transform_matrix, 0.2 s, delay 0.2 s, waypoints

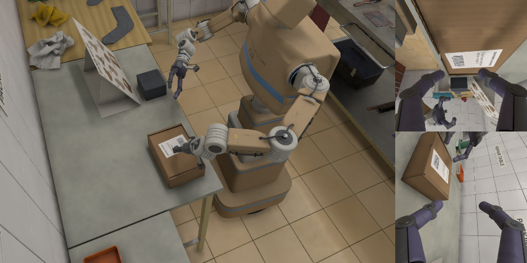R 474 -15 182, 50 84 -20, 31 4 95, 59, tips 0 -38 146, 0 37 146. L 494 231 129, 9 -64 -77, 99 13 0, 55, tips 0 36 146, 0 -35 147. Base. Camera 725 923 1189, -22 -56 -80, -95 31 5
right matrix: -0.806 0.312 0.503 0.474 0.539 0.036 0.841 -0.015 0.244 0.950 -0.197 0.182; gripper: 0.059; thumb: 0.000 -0.038 0.146; index: 0.000 0.037 0.146
left matrix: -0.098 0.991 0.087 0.494 0.761 0.131 -0.636 0.231 -0.642 0.003 -0.767 0.129; gripper: 0.055; thumb: 0.000 0.036 0.146; index: 0.000 -0.035 0.147
base: 0.000 0.000 0.000

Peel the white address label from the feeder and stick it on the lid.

right matrix: -0.806 0.312 0.503 0.474 0.540 0.036 0.841 -0.015 0.244 0.949 -0.197 0.182; index: 0.000 0.038 0.146
left matrix: -0.075 0.991 0.108 0.477 0.762 0.127 -0.635 0.276 -0.643 0.035 -0.765 0.145; gripper: 0.056; thumb: 0.000 0.037 0.146
